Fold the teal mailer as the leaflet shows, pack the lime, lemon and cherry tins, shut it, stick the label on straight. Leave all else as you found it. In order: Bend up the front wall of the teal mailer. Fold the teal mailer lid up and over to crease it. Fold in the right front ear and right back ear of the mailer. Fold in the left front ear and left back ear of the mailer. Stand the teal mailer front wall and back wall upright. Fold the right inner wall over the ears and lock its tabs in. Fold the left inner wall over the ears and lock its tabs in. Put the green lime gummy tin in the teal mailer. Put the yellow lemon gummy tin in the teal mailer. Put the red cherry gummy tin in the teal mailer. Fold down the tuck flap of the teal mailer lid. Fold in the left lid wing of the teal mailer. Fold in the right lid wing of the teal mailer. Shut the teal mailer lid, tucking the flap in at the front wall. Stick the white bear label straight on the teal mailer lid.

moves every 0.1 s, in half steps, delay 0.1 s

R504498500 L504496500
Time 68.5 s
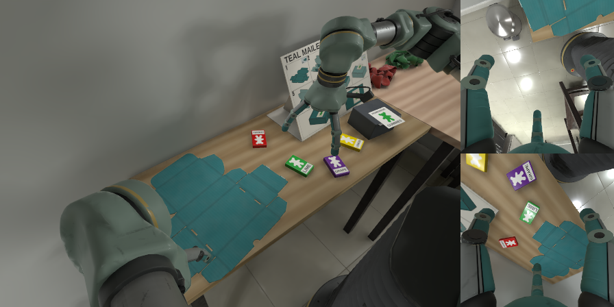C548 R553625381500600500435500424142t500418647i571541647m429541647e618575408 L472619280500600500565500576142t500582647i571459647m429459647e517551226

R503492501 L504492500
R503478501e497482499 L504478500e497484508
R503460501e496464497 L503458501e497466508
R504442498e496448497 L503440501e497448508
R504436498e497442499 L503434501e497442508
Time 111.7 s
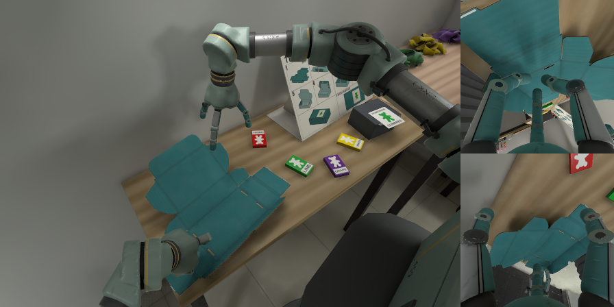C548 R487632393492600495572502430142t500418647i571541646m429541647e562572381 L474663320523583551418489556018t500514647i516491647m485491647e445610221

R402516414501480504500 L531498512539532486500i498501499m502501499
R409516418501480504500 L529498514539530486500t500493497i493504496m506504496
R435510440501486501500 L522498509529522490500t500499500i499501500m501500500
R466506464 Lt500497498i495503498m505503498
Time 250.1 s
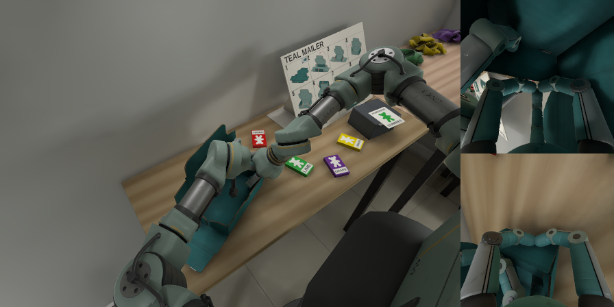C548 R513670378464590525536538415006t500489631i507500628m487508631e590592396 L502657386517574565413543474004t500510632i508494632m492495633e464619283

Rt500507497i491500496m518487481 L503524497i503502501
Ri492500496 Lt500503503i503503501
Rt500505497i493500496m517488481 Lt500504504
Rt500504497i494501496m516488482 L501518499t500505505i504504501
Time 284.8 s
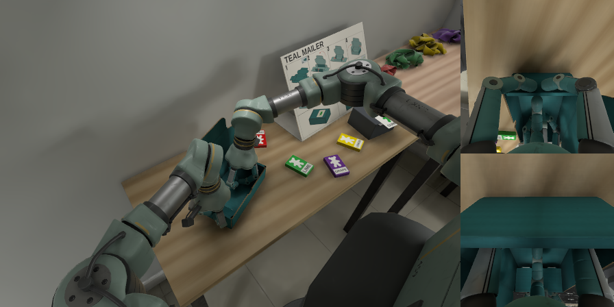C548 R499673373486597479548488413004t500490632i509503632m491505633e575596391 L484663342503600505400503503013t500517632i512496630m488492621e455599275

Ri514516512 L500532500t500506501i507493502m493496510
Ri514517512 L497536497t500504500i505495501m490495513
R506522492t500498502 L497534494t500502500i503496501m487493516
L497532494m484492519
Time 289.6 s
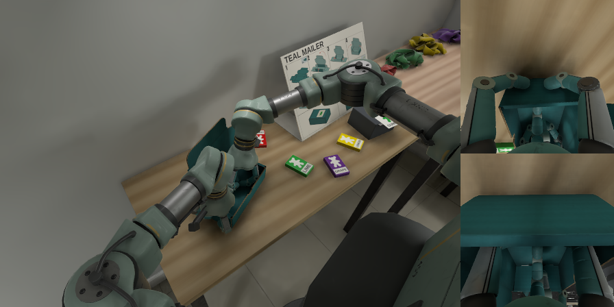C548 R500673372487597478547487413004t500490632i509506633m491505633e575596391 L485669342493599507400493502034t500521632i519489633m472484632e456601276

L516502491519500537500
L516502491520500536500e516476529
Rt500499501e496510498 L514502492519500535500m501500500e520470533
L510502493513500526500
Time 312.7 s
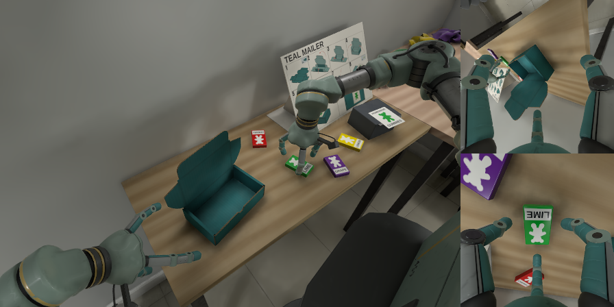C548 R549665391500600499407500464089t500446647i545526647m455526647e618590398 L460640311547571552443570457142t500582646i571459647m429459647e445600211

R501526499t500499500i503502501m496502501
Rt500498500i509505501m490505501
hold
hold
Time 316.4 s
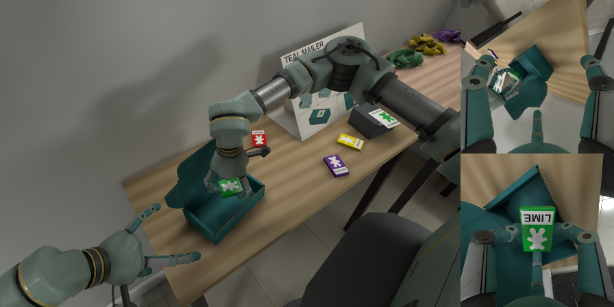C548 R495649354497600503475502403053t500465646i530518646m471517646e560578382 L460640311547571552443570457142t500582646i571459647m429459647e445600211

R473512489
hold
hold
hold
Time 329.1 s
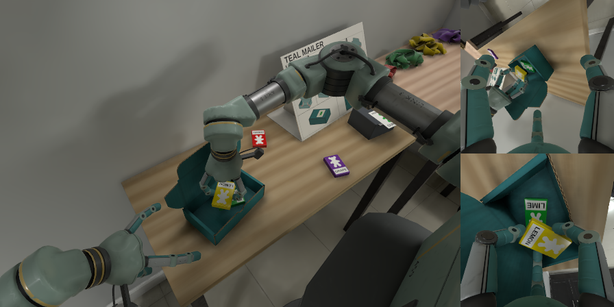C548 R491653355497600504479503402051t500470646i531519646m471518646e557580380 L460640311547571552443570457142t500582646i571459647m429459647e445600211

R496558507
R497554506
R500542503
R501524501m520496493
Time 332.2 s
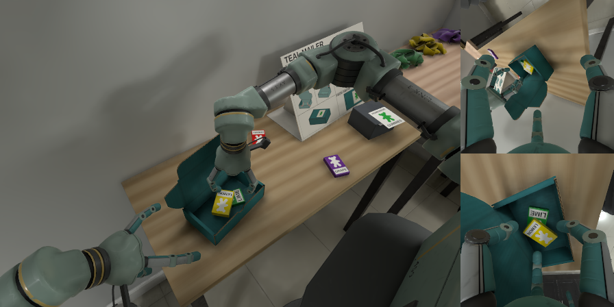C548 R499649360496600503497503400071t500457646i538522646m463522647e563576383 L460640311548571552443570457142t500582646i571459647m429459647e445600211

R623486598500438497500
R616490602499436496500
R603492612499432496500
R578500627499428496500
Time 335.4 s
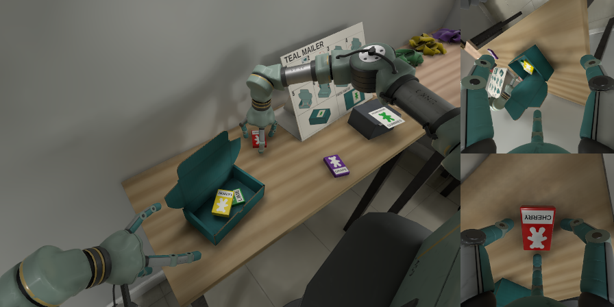C548 R520670419500600500588500453085t500449646i544525646m456526647e583589394 L460640311547571552443570457142t500582646i571459647m429459647e445600211

R504498499
hold
Rt500505500i496498500m504498500
Rt500512500i489494500m510494500
Rt500512500m510494500
Rt500512500i490494500m510494500
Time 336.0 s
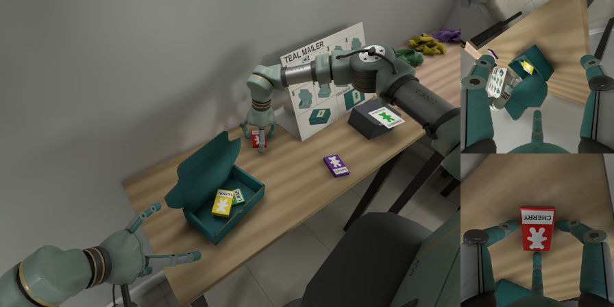C548 R520670419500600500588500453076t500454646i540523647m460523647e583589394 L460640311547571552443570457142t500582646i571459647m429459647e445600211

Rt500511500i490494500m510494500
Rt500511500i490494500m511494500
Rt500498500i501500500m507496500
Rt500504498i493495497m506496497
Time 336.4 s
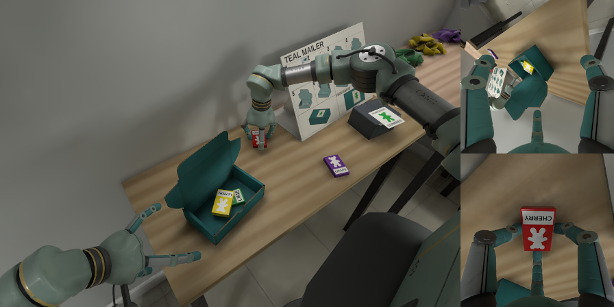C548 R520670419500600500588500453054t500465647i531519648m470517648e583589394 L460640311547571552443570457142t500582646i571459647m429459647e445600211

R501498499500498500500t500511496i486491494m511493495
R501498499t500516495i482488493m513492494
R501492499
R503470497
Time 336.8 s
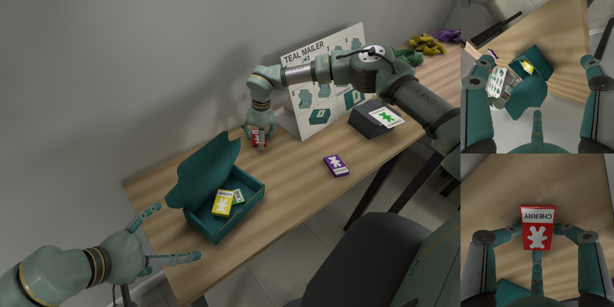C548 R520670419500600500588500453050t500466646i529519646m473515646e583589394 L460640311547571552443570457142t500582646i571459647m429459647e445600211

R504442496500502500500i484487494
R508418482501508501500i485487494
R511408462501518501500
R519416421500536503500
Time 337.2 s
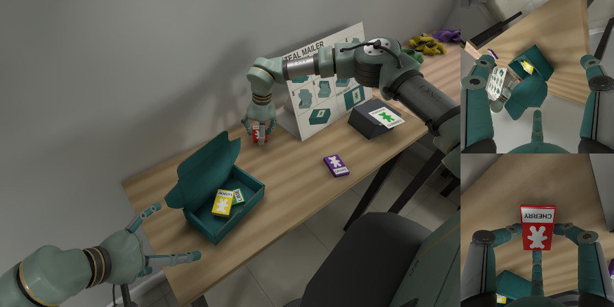C548 R521662418500600500588500452050t500466646i529518646m473515646e585585394 L460640311547571552443570457142t500582646i571459647m429459647e445600211

R526432385500554503500
R530446357499566501500e544454503
R526456344500574503500i485486494m512494496
R505462342500580503500
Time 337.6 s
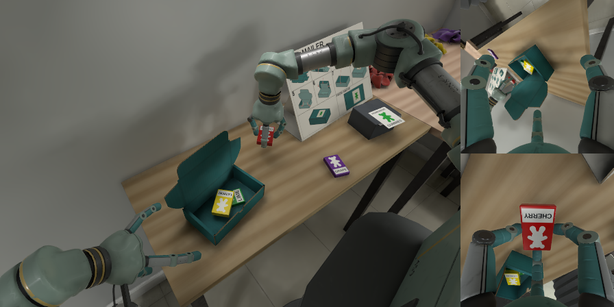C548 R523652404499600501575501434050t500466646i530518646m473515646e593576395 L460640311547571552443570457142t500582646i571459647m429459647e445600211

R478470342498584504500
R442480354498586504500
R414490364498584504500
R393498375500584503500i485485494m511493496
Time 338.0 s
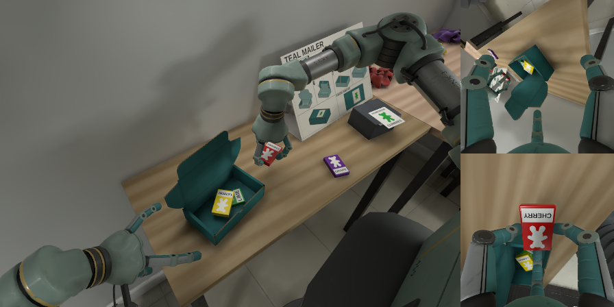C548 R520647378497600502535503406050t500466646i530518646m474516646e590572394 L460640311547571552443570457142t500582646i571459647m429459647e445599211

R385500383500580503500
R384506392498574504500
R387510403498564504500
R398520426498544504500
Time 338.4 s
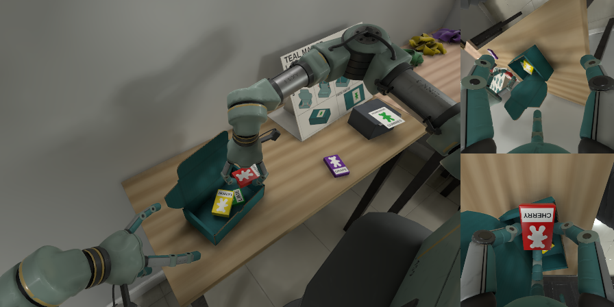C548 R504648362497600503498503400050t500465646i531517646m474515646e570574387 L460640311547571552443570457142t500582646i571459647m429459647e445599211

R411526449500526503500
R440524471m509493496
hold
hold
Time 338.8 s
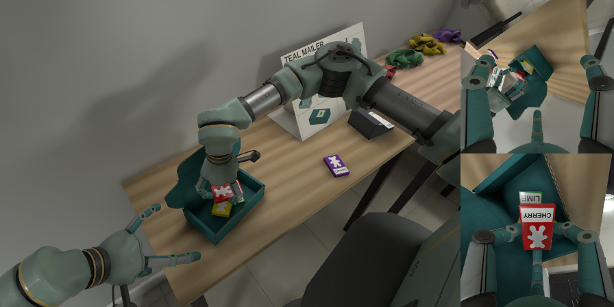C548 R488652352497600504478503402050t500465646i531517646m474515646e555579378 L460640311547571552443570457142t500582646i571459647m429459647e445599211

hold
hold
hold
hold
R498522504i485485493m508493497
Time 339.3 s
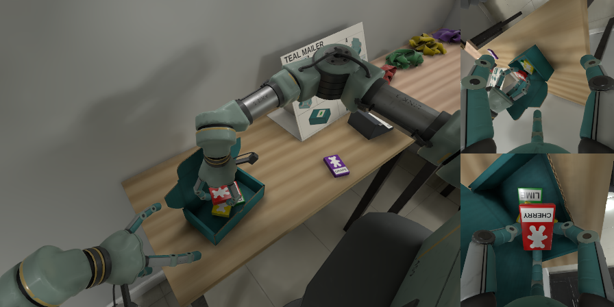C548 R487652351496600504478503402050t500465646i531517646m474515645e553580377 L460640311547571552442570457142t500582646i571459647m429459647e445599211

R496544507
R496554507
R497546506500498500500
R500528503
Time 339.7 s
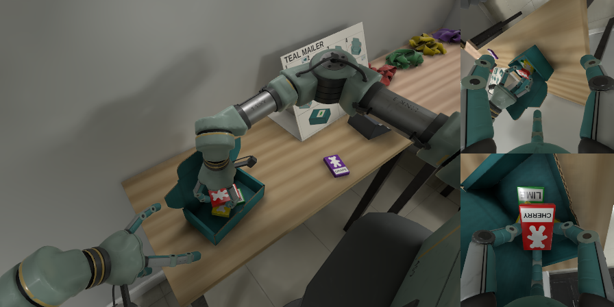C548 R486657352496600503478503402050t500465646i530517646m474515646e553583377 L460640311547571552443570457142t500582646i571459647m429459647e445599211

hold
Rt501514496m507494498
hold
hold
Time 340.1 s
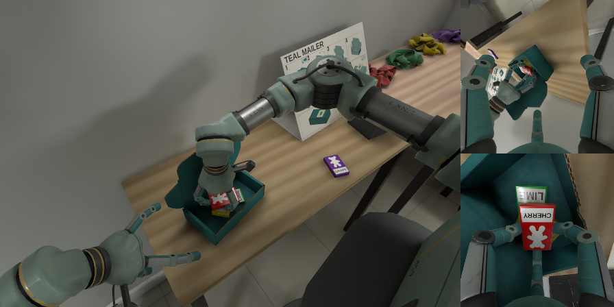C548 R486661352496600503479503402050t500465646i530517646m474515646e552586377 L460640311547571552443570457142t500582646i571459647m429459647e445599211

hold
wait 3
Rt500507498i493492498m503497499
Rt500501500i499500500m501500500
Rt500499500i501501500m499501500
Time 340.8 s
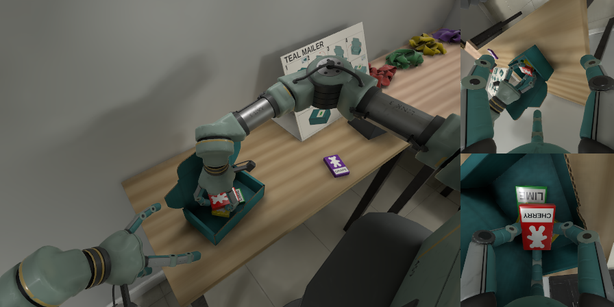C548 R486661352496600503479503402051t500465646i530517646m473515646e552586377 L460640311547571552443570457142t500582646i571459647m429459647e445599211

Rt500498500i502501500m498501500
Rt500497500i503501500m497502500
Rt500493500i507503500m491505500
Ri507504500
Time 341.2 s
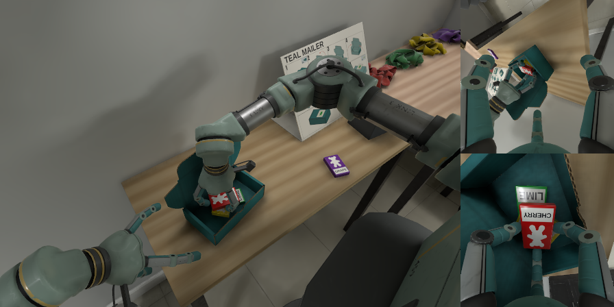C548 R486661352496600503479503402056t500462647i532519647m472516646e552586377 L460640311547571552443570457142t500582646i571459647m429459647e445599211

Rt500497500m494504500
Ri504502500m497502500
hold
R506488500i502501500
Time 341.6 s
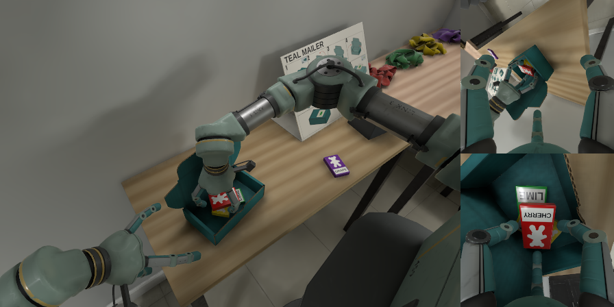C548 R486661352496600503479503402071t500457647i539523646m463521646e552586377 L460640311547571552443570457142t500582646i571459647m429459647e445599211

R506472500i500501500
R510450496i498499500
R514432489
R517434486
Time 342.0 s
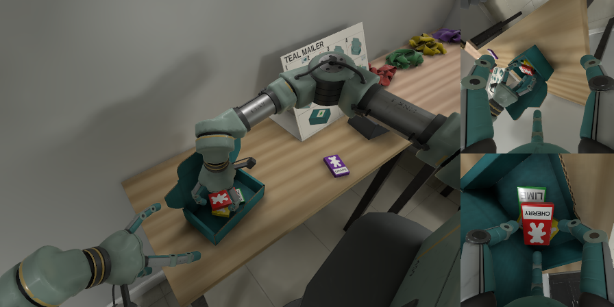C548 R487657352496600503479503402072t500457647i539523647m463521646e553584377 L460640311547571552443570457142t500582646i571459647m429459647e445599211

Ri499499500
R509476495
hold
hold
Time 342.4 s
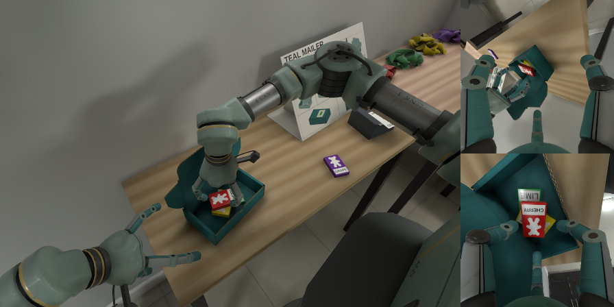C548 R488650351496600504479503402071t500457647i538522647m463521646e554579377 L460640311547571552443570457142t500582646i571459647m429459647e445599211

hold
hold
R510500502491502517500t500505500i496498500m504498500 L501484518514504498500t500490500i493504500m508504500
R516504502482504533500 L496472539527508497500t500487500i490506500m511506500
R523508504473504547500t500505500i496498500m504498500 L493462556540512496500t500488500i490505500m509505500
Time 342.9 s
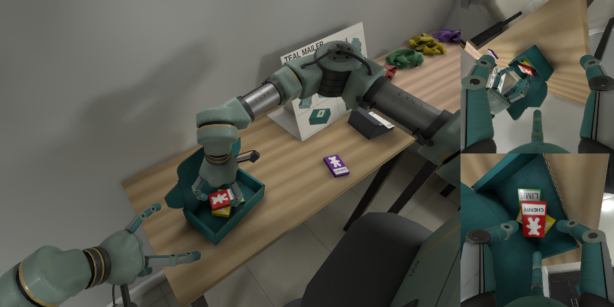C548 R488650350495600503479502402069t500458647i537521647m463521646e554579378 L460640311548570553443570458142t500579647i569460647m431461647e445599211

R524508505470504556500t500505500i496498500m504498500e614574574 L491458566544514494500t500492500i491505499m509505499
R524506505469504557500t500505500i496497500m504498500 L490458565547514494500t500494500i490505499m509505499
R523506504469504557500t500505500i496497500m504498500 L490456565547514494500t500495500i490506500m509505500
R523506501470504556500t500505500i496497500m504498500 L488456563547514494500t500495500i489506500m510506500
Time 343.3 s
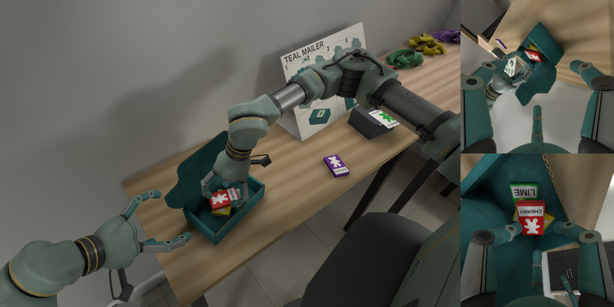C548 R490652351469595489479482404057t500465647i532519647m468518646e571589389 L458634321554556563443579478112t500565647i555468646m445468647e445604216

R523508501470504556500t500505500i495498500m504498500 L490456565547514494500t500494500i489507500m511506500
R524510502470506556500t500505500i495498500m504497500 L490456565548514493500t500492500i490506500m510506500
R523510504471506554500t500505500i496498500m504497500 L492460562545514493500t500492500i489506500m510506500
R518506505478504540500t500505500i496497500m504498500 L494470547534510495500t500491500i490506500m510506500
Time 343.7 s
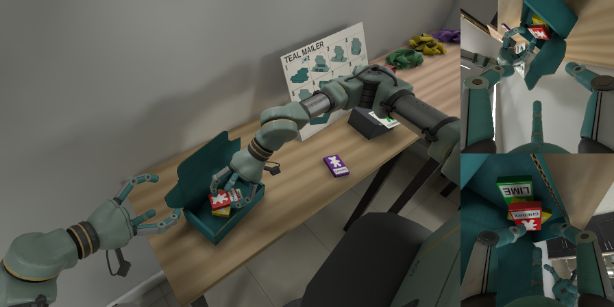C548 R492653351443578476485462409045t500471647i527516647m473516646e590604395 L456627331561538570445583503088t500557647i542476646m457475647e445610224

Rt500505500i496497500m504498500 Lt500492500i490506500m510506500
Rt500505500i496497500m504498500 Lt500490500i490506500m511506500
Rt500505500i495498500m504498500 Lt500488500i490506500m511506500
Rt500505500i495498500m504498500 Lt500488500i496502500m505503500
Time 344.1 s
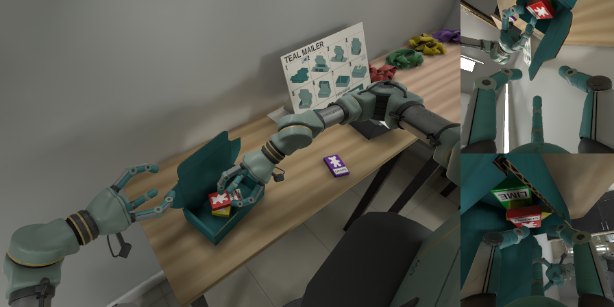C548 R494653352430565470491451413033t500478647i522513647m478513646e601614395 L456623337565526572447583518062t500546647i530483647m469482647e445613230

Rt500505500i495498500m504498500 Lt500488500i496502500m505503500
Rt500505500i496497500m504497500 Lt500491500i499500500m501501500
Rt500505500i496497500m504497500 Lt500492497i487507495m513507495
Rt500505500i496497500m504497500 Lt500496500i499501500m501501500
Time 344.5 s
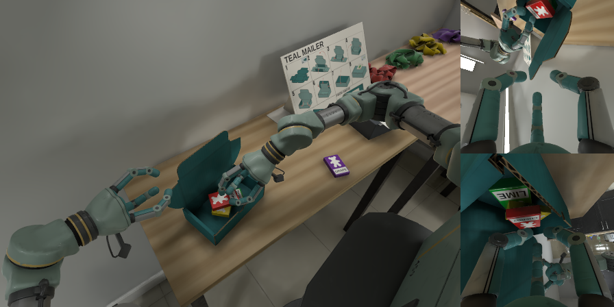C548 R494653351430565470492451413021t500484647i517510647m482510647e601614395 L455623337565526572447583518042t500531647i524486647m476486647e445613230

Rt500505500i495497500m504498500 Lt500491497i491506496m510506496
Ri495497500m504498500 Lt500482493i481511490m519511489
Ri495497500m504498500 Lt500501501i504498502m496497502
Rm504497500
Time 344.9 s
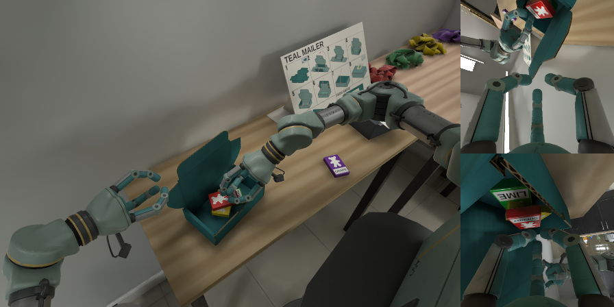C548 R494654351430565470491451413010t500490647i512507647m487508647e601614395 L455623337565526572447583518015t500519643i512493642m488493642e445613230

R503504497t500502499i497498498m503499499 L512500513499500499500i514492506
R504516499t500500499i499500500m503499500 L527508538496500496500
R504526499t500499500 L542516556497502497500
R503530500m501499500 L549518561501502501500
